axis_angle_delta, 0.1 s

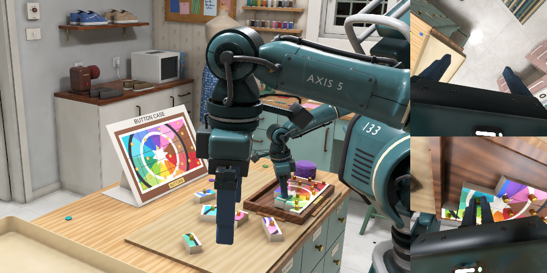R 263 -464 925, -17 -2 -98, 11 -99 0, 10. L 372 451 1290, 0 0 -100, 0 100 0, 110. Base. Camera 328 1016 1569, 13 -95 -30, -99 -15 2

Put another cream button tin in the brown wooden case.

right position: 0.0 0.0 -0.4; rotation: 0.15 0.89 -0.42 0.1; gripper: 2.1
left position: 0.0 0.0 0.0
base: 0.0 0.0 0.0
